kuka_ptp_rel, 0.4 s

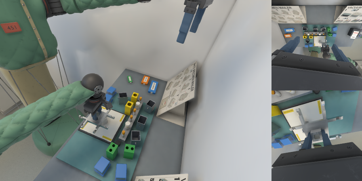R joints 64 31 -77 113 -111 98 -115, 657 -13 161, 0 -1 -100, 23 -97 1, 32. L joints 105 29 -81 72 98 -109 46, 913 158 609, 0 0 -100, 0 -100 0, 110. Torso joints 753. Base. Camera 1001 -278 740, -35 64 -68, 82 56 11

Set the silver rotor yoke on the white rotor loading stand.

R: PTP_REL {A1 -0.47, A2 -4.69, A3 -0.56, A4 -1.52, A5 -1.25, A6 0.93, A7 2.83}
R: GRIP(22.9)
L: PTP_REL {A1 0.00, A2 0.04, A3 0.01, A4 0.13, A5 0.01, A6 0.02, A7 0.09}
